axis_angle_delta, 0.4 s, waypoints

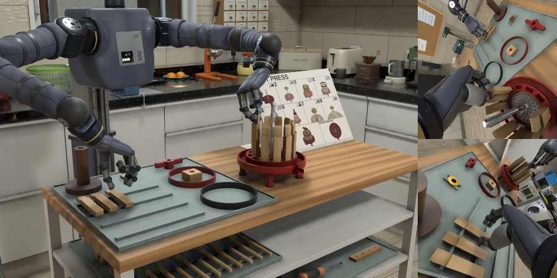R 469 -401 64, 13 -4 -99, 30 95 0, 30, tips 15 25 124, 24 69 125, 6 69 125, -10 41 66, -21 39 59. L 648 -27 194, 33 -2 -94, 31 95 9, 3, tips 15 -39 124, 21 -57 122, 4 -57 120, -10 -40 66, -21 -39 59. Base. Camera 1328 -1183 499, -57 78 -27, 81 59 0

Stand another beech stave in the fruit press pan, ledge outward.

right position: 0.0 0.2 -1.1; gripper: 3.0; thumb: 0.0 0.0 0.0; index: 0.0 -0.1 0.0; middle: 0.0 0.0 0.0; ring: 0.0 0.0 0.0; little: 0.0 0.0 0.0
left position: 0.4 -0.2 -0.6; rotation: 0.46 0.73 0.50 1.7; gripper: 0.0; thumb: 0.0 -1.3 -0.4; index: 0.0 0.5 -0.2; middle: 0.1 0.4 -0.2; ring: 0.0 0.0 0.0; little: 0.0 0.0 0.0
base: 0.0 0.0 0.0
